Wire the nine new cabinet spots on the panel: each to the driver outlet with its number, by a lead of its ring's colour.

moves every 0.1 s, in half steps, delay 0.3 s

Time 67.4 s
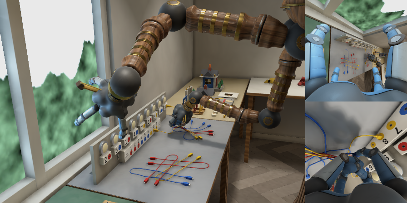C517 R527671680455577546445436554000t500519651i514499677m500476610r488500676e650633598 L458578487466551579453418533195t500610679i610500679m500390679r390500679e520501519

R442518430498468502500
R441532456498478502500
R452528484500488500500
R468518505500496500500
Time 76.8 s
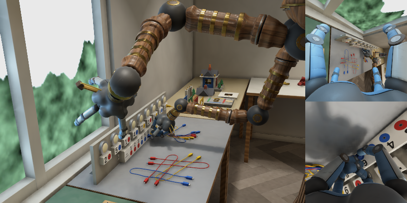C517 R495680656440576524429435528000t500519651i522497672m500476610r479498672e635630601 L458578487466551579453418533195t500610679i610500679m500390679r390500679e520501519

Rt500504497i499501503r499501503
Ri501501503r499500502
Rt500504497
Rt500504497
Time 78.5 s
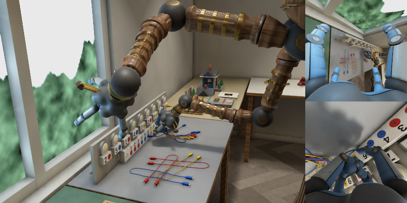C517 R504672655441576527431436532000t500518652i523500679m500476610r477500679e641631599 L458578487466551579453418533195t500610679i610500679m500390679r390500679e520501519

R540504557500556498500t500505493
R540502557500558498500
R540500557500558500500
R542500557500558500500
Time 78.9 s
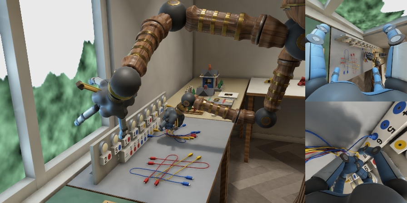C517 R514670665455577546447436556000t500518653i523500679m500477610r477500679e644632597 L458578487466551579453418533195t500610679i610500679m500390679r390500679e520501519

R540500559500556498500
R538500559500556498500e438480510
R538502559502558500500t500504496
R538502557500558498500t500504497
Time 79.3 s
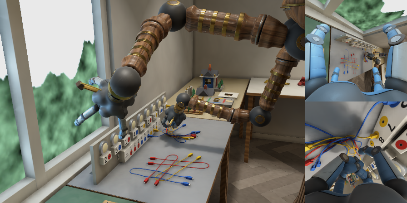C517 R524671678479577560476436573000t500519650i523500679m500476610r477500679e637630599 L458578487466551579453418533195t500610679i610500679m500390679r390500679e520501519

R540500561500556498500
R540500561500556500500t500504497
R540500561500556500500t500504497
R538500561500556500500
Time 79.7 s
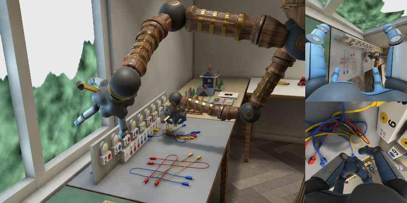C517 R533671692507577564508436576000t500518652i523500679m500476610r477500679e625626602 L458578487466551579453418533195t500610679i610500679m500390679r390500679e520501519

R538500561500554500500t500505493
R532498547500542500500
R523498531500528500500
R511502516500514500500
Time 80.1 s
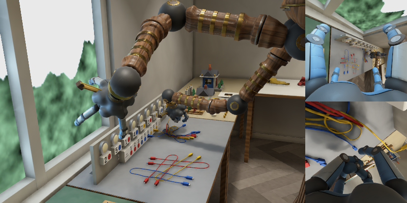C517 R542672706533577555540436566000t500517653i523500679m500476610r477500679e610617610 L458578487466551579453418533195t500610679i610500679m500390679r390500679e520501519

R504502504
R504502500
R502500500t500504496
Rt500504497
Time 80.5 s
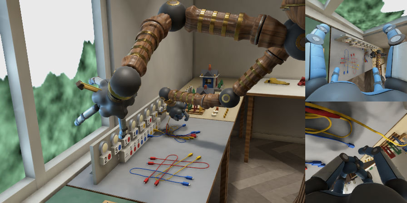C517 R546672712543577548551436557000t500519650i523500679m500476610r477500679e602609617 L458578487466551579453418533195t500610679i610500679m500390679r390500679e520501519

Rt500504497
Rt500504497
Rt500504498
R502502498t500504496
R504512498t500505493
R504522498500498500500
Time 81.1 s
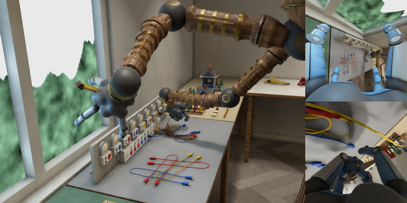C517 R547673712543577548551436557000t500518652i523500679m500476610r477500679e602610617 L458578487466551579453418533195t500610679i610500679m500390679r390500679e520501519

R504536500
R504544498500496500500
R504534498
R504520498
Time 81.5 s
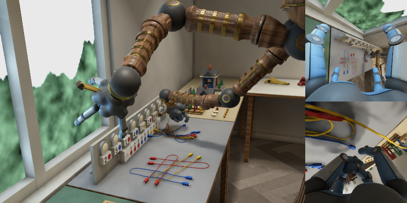C517 R547676712543577548551436557000t500518650i523500679m500476610r477500679e602610617 L458578487466551579453418533195t500610679i610500679m500390679r390500679e520501519

R502508500t500504496
Rt500504497
Ri500499500
Rt500504497
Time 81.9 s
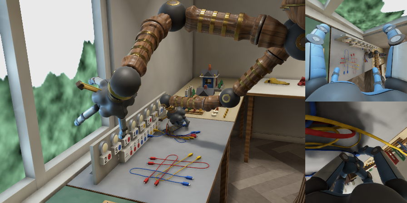C517 R547683711542576549549435558000t500518650i523500679m500476610r477500679e602610618 L458578487466551579453418533195t500610679i610500679m500390679r390500679e520501519

Rt500504497i491499499r509499499
Ri487499496r512499496
Rt500505494i490499497r510499497
Rt500505493i494500497r507500497
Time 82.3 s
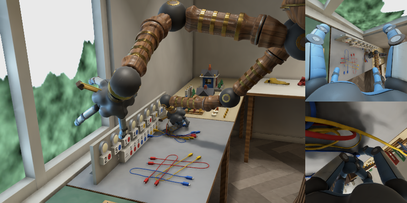C517 R547684711542576549550436558000t500518652i522500679m500476610r478500679e602610618 L458578487466551579453418533195t500610679i610500679m500390679r390500679e520501519

hold
hold
hold
hold
hold
